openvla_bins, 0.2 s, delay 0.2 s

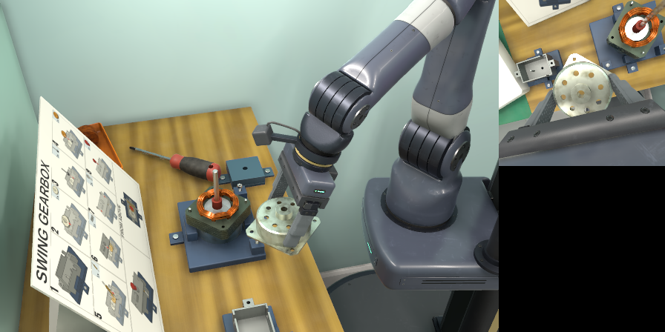R 55 84 894, -32 77 55, -21 -62 75, 89. Base. Camera 791, -1 -77 -63

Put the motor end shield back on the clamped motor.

104 106 142 128 128 128 185 128 128 128
